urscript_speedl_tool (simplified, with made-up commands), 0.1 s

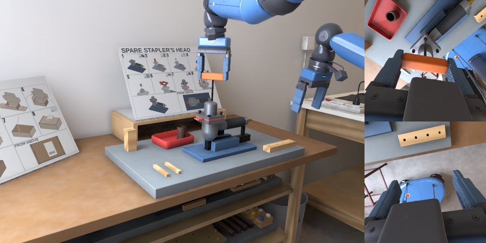R 406 216 1001, -11 98 17, 84 0 55, 94. L 104 131 1046, 1 100 0, 92 0 -38, 75. Base. Camera 419, 1 27 96, 100 -2 0

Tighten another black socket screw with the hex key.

right: speedl(in_tool([0.000, 0.000, 0.000, 0.00, 0.00, 0.00]), a=5)
right: rq_move(0)
left: speedl(in_tool([0.000, 0.000, 0.000, -0.03, 0.01, 2.06]), a=5)
left: rq_move(76)
set_base([0.000, 0.000, 0.00])
